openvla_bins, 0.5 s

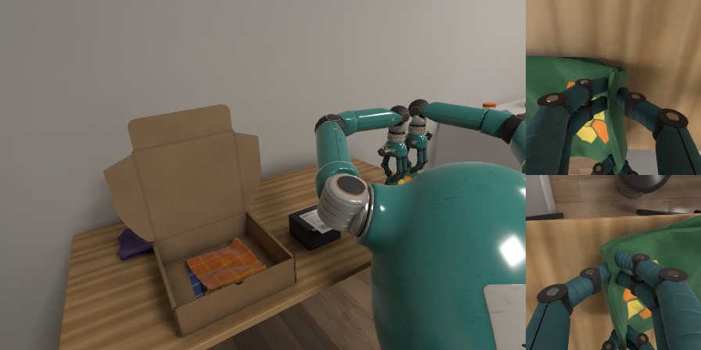R 594 -27 1189, 9 92 39, 47 30 -83, 1, tips 0 -10 145, 12 8 146, -12 8 147. L 491 9 1134, 8 92 39, -44 -32 84, 2, tips 0 9 146, 12 -10 147, -12 -10 146. Base. Camera 1362, -9 -92 -39

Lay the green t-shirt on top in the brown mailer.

129 125 125 128 128 129 0 128 128 128 128 128 128 128 128 128 129 124 125 128 128 128 0 128 128 128 128 128 128 128 128 128 128 128 128
